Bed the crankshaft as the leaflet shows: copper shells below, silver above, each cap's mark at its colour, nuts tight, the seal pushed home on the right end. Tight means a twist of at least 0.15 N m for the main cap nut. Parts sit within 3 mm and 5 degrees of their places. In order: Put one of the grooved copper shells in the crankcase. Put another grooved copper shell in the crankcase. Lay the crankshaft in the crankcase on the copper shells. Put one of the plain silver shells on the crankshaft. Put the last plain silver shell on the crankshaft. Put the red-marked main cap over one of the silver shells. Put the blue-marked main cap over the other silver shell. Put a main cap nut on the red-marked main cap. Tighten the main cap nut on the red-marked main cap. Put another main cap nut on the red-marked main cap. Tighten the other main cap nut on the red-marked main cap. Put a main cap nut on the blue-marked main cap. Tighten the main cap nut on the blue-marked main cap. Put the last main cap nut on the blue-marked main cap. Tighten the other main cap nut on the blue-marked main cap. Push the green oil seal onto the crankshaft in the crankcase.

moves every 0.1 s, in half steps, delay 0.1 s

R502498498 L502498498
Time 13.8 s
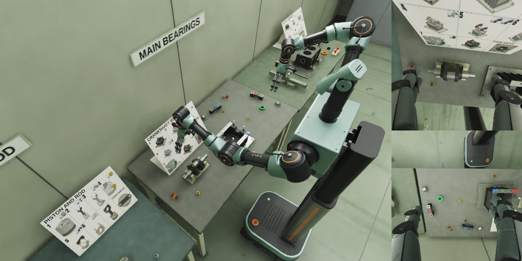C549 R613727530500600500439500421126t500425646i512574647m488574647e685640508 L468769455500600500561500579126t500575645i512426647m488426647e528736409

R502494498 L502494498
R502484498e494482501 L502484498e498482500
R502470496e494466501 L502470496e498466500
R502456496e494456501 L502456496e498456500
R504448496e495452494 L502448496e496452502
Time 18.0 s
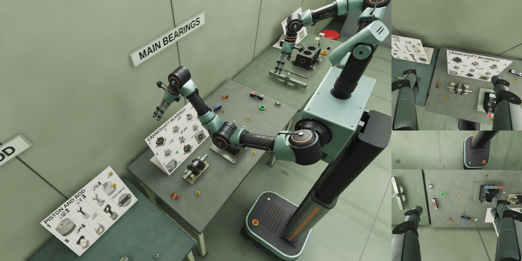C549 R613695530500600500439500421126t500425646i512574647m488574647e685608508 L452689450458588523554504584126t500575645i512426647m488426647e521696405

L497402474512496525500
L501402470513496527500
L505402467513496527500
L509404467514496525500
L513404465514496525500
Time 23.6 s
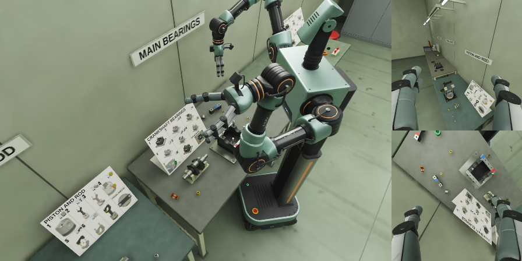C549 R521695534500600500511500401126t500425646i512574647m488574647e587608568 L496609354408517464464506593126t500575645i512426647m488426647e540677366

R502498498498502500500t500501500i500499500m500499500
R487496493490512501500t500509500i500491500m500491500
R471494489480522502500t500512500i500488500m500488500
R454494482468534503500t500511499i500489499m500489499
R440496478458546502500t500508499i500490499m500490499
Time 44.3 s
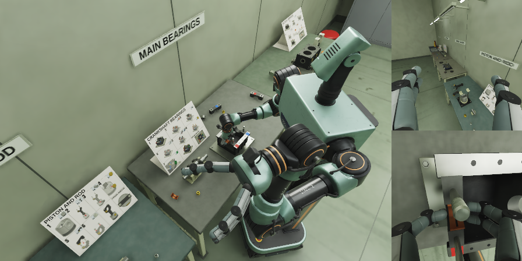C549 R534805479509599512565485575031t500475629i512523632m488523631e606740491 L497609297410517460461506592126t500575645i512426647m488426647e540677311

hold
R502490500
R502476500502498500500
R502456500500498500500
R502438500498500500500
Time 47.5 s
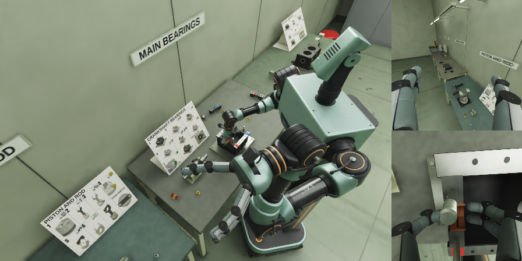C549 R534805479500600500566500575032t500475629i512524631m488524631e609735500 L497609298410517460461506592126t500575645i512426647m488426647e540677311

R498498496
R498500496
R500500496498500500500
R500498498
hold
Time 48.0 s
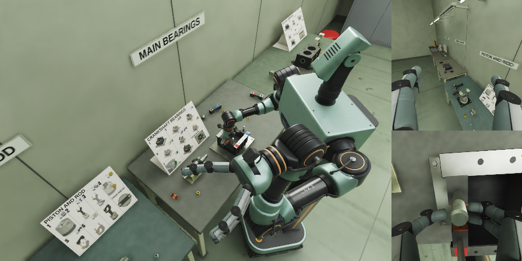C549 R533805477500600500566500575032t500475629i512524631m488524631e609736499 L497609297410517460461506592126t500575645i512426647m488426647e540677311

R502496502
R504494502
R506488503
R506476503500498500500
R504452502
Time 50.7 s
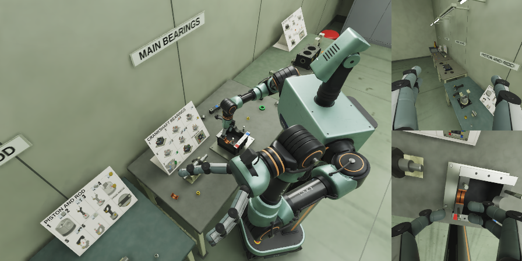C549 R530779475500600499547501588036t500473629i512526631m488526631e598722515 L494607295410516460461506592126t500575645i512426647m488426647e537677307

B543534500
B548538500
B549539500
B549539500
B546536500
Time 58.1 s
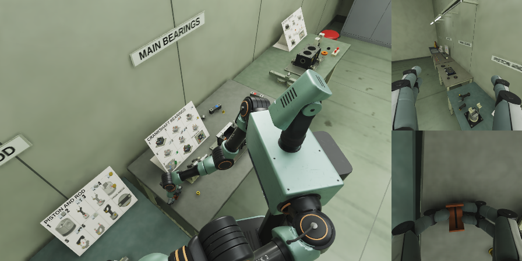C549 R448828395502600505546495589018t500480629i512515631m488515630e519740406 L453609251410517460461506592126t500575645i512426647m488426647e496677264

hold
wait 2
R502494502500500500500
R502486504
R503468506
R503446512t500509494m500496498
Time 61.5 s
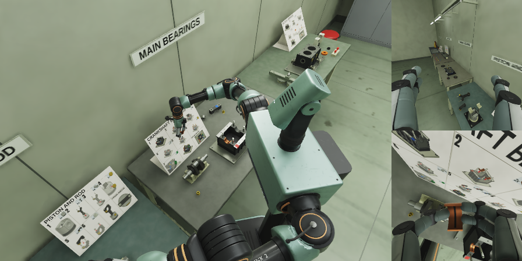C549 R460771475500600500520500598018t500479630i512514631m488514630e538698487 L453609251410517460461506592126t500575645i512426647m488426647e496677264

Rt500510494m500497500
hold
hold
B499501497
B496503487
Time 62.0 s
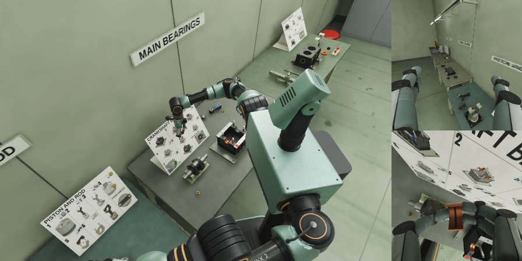C549 R460771475500600500520500598018t500480630i512514631m488515631e538697488 L453609251410517460461506592126t500575645i512426647m488426647e496677264

B492505472
B488508458
B484511446
B482513437
B480514431
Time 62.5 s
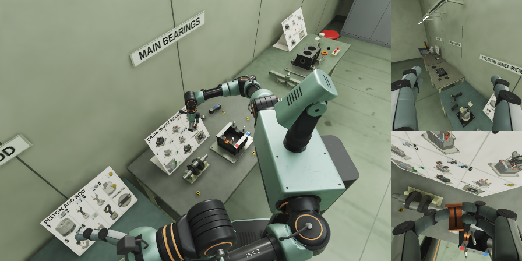C549 R484771487500600500533500594018t500480630i512514631m488515631e559697489 L445609267405517473474506596126t500575645i512426647m488426647e491677272

B479515427
B480515428
B481514430
B482513437
B485511447
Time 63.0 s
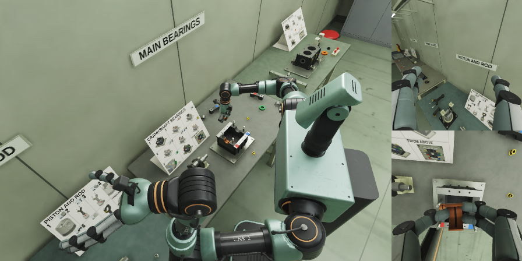C549 R534771500500600500557500582018t500480630i512514631m488515631e605698482 L437609298401517500501506600126t500575645i512426647m488426647e483677291

B488508459
B492506470
B496503486
hold
R498498498
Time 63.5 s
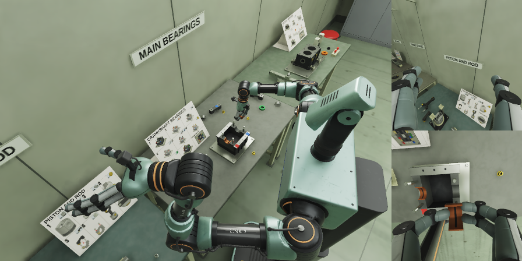C549 R555771501500600500566500575018t500480630i512514631m488515631e628698474 L436609312402517511512506599126t500575645i512426647m488426647e480677301

hold
hold
hold
hold
Rt500510493i500494498m500496498
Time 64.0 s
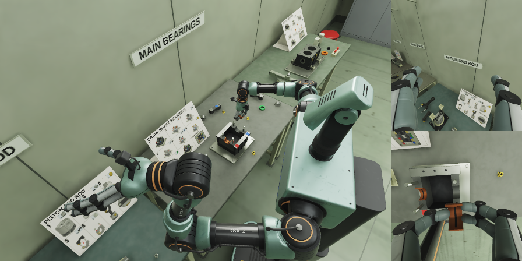C549 R555771502500600500566500575018t500480630i512514631m488515631e628698474 L436609312402517511512506599126t500575645i512426647m488426647e480677301

hold
hold
R494530497
R485556495500498500500 L504498496
R487542493
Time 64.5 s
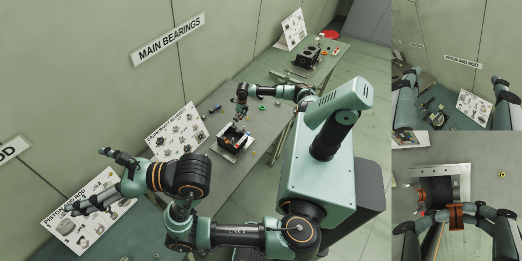C549 R553776501500600499566501575018t500480630i512515631m488515631e627702472 L436609312402517511512506599126t500575645i512426647m488426647e480677301

hold
hold
hold
R506522497508502495500
R508548499513502489500
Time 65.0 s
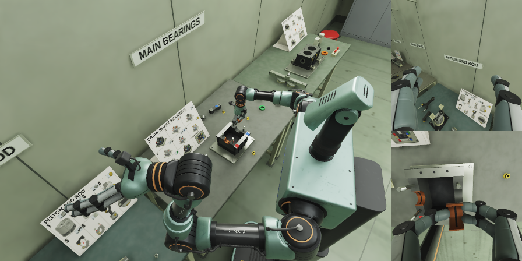C549 R552780501501600500566499575018t500480629i512515632m488515631e624710468 L436609311402517511512506599126t500575645i512426647m488426647e480677301

R508566499517502486500
R508574499517502486500
R506574497511502491500
R504562498
R504542498
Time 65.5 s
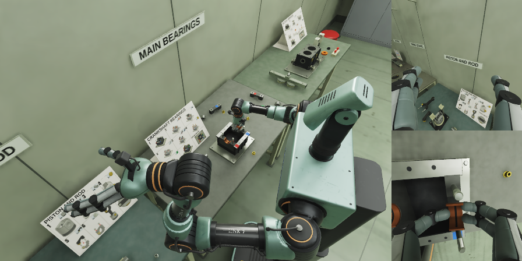C549 R554799502511599511566484573018t500480629i512515632m488516631e617725457 L436609311402517511512506599126t500575645i512426647m488426647e480677301

R502524498
R502512500
R502506498
R502502498
hold
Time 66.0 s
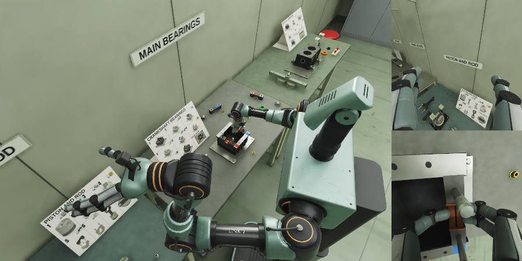C549 R554804502511599512566484573018t500480629i512515632m488516631e614728454 L436609311402517511512506599126t500575645i512426647m488426647e480677301

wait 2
Rt500505497i500496499m500498500
Rt500501500i500499500m500499500
Rt500498500i500502500m500502500
Rt500497500i500503500m500503500
Rt500496499i500504499m500505500
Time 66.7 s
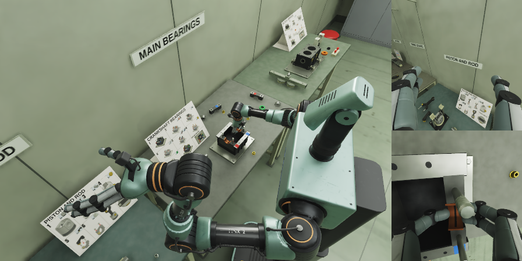C549 R554804502511599512566484573019t500479630i512516632m488516630e614728454 L436609311402517511512506599126t500575645i512426647m488426647e480677301

Rt500494500i500509500m500508501
Rt500497500i500507499m500507501
Rt500499500
Ri500501499
hold
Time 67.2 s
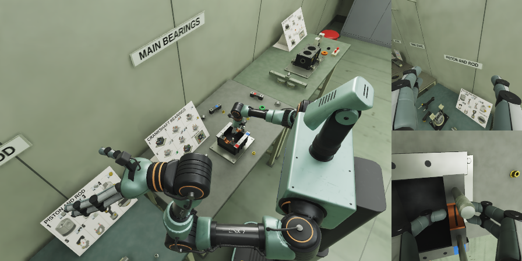C549 R554804502511599512566484573033t500474629i512524631m488524631e614728454 L436609311402517511512506599126t500575645i512426647m488426647e480677301

R500490498
R500476498
R502456498498500500500
R502438498494502503500
R502428500491502507500
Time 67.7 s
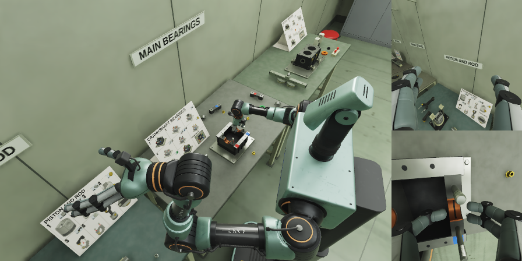C549 R554798502510599511566485573033t500474629i512524631m488524631e616726456 L436609311402517511512506599126t500575645i512426647m488426647e480677301

R504422500487500513500
R504428500487500513500
R504442500489500511500
R502464498491500507500
R500482498
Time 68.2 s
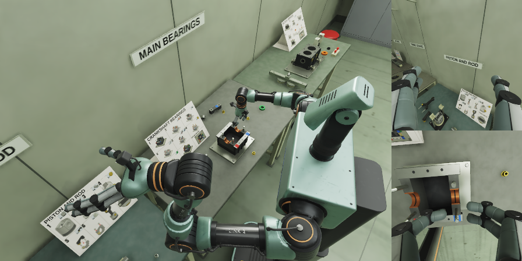C549 R554781502501600501567499574033t500474629i512524631m488524631e625711467 L436609312402517511512506599126t500575645i512426647m488426647e480677301

hold
hold
hold
Rt500499502i500502502m500502502
Rt500490511i500512511m500512511
Rt500473517i500530517m500530517
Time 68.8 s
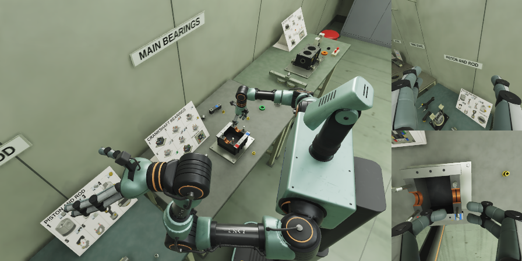C549 R554780502500600499568500574033t500474630i512524631m488525631e625708469 L436609312402517511512506599126t500575645i512426647m488426647e480677301

Rt500458513i500537513m500537513
Rt500467506i500531505m500531505
Rt500479499i500517500
Rt500490498i500511498m500511498
Rm500506499
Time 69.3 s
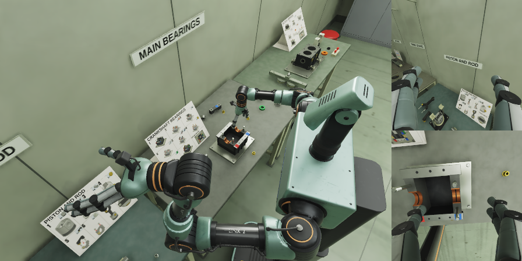C549 R554780502500600500568500574121t500430647i512567648m488568648e625708469 L436609312402517511512506599126t500575645i512426647m488426647e480677301

Ri500504499
Ri500502500
R493496491500494500500t500510500i500491500m500491500
R476496476500484502500t500513500i500487500m500488500
R454496456500472502500t500512500i500488500m500489500
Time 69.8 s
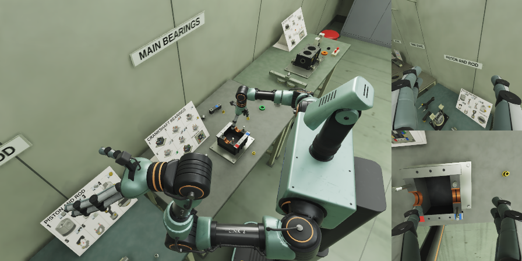C549 R553780501500600499566500575126t500428646i512571647m488571647e625709468 L436609312402517511512506599126t500575645i512426647m488426647e480677301

R436496442502460500500t500508500i500491500m500490500
R425496433502454500500t500506500i500495500m500496500
R421496431500452500500i500496500m500497500
R423496431500452500500t500499500m500497500
R423498431500452500500t500500499
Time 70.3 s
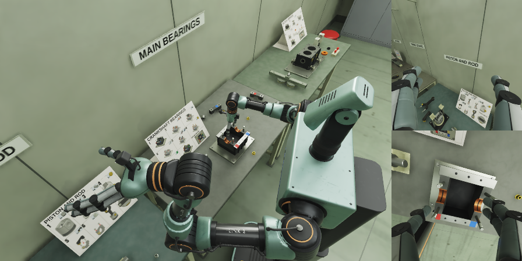C549 R536779487500600500535500594097t500443646i512557647m488558647e610726457 L436609311402517511512506599126t500575645i512426647m488426647e480677301

R425500435502452500500t500499500i500498500m500500499
R425502435502452500500t500506500i500495500m500496500
R425506433500452500500t500502500i500498500m500499500
R425510433500452500500i500502500m500501500
R425514435500454500500t500498500i500503500m500501500
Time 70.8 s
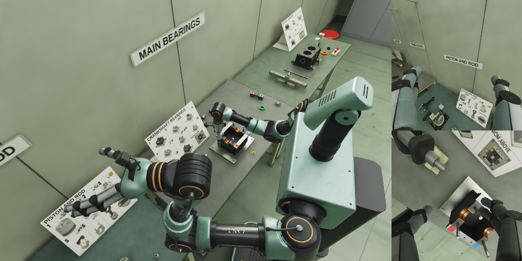C549 R515780469500600500490500600091t500445646i512553647m488554647e587737439 L436609311402517511512506599126t500575645i512426647m488426647e480677301

R425518435500452502500t500499500
R428522437500452502500
R427522435500452502500
R428520437502454500500
R432520442502456500500
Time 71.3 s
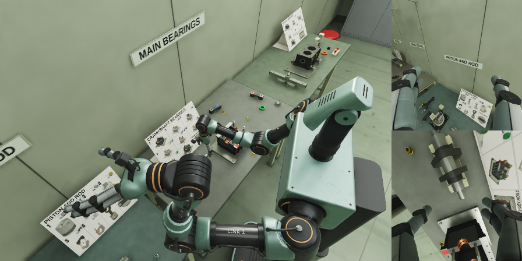C549 R494786452500600500448500586095t500443646i512555647m488555647e568736422 L436609311402517511512506599126t500575645i512426647m488426647e480676301

R445516453500464502500
R458512462498472502500
R474506476500482502500
R491500491
hold
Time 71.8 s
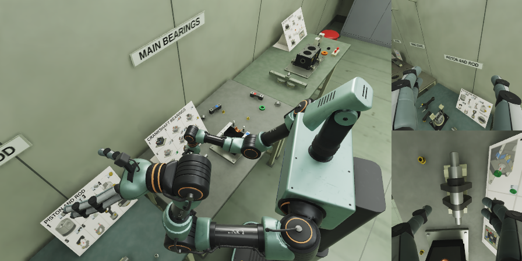C549 R480790440500600500425500566095t500443646i512555647m488555647e556731414 L436609311402517511512506599126t500575645i512426647m488426647e480676301

hold
hold
hold
R502500504
hold
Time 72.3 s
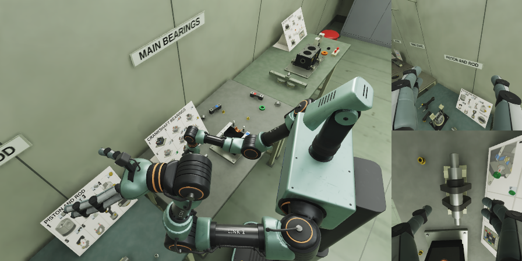C549 R480790440500600501425499566095t500443646i512555647m488555647e556731414 L436609311402517511512506599126t500575645i512426647m488426647e480676301

hold
hold
R502518496
R499538490498500500500
R499548490
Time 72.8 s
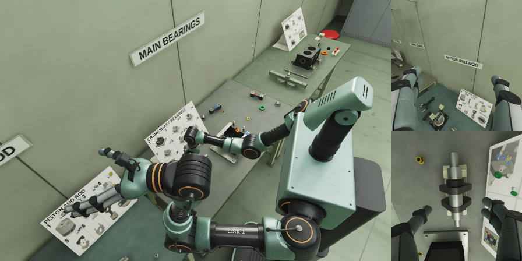C549 R479794440500600500425500566095t500443646i512555647m488555647e556731414 L436609311402517511512506599126t500575645i512426647m488426647e480676301

R499550492
R502544496
R502536498
R502530500
R502526500
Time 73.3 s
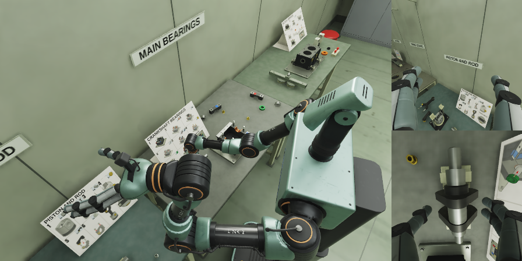C549 R479806438500600500425500566095t500443646i512555647m488555647e553729415 L436609311402517511512506599126t500575645i512426647m488426647e480676301

R502520500
R504516500
hold
hold
R504498500
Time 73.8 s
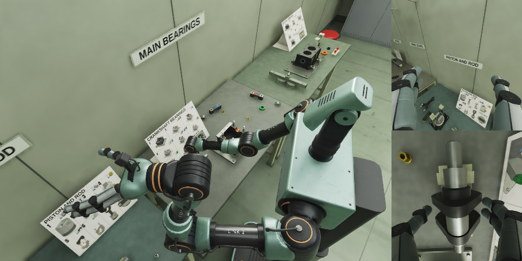C549 R479811438500600500425500566095t500443646i512555647m488555647e552727416 L436609311402517511512506599126t500575645i512426647m488426647e480676301

hold
Rt500505500i500496500m500497500
Rt500506500i500495500m500496500
Ri500495500m500496500
Ri500499500m500496500
Ri500501500m500496500
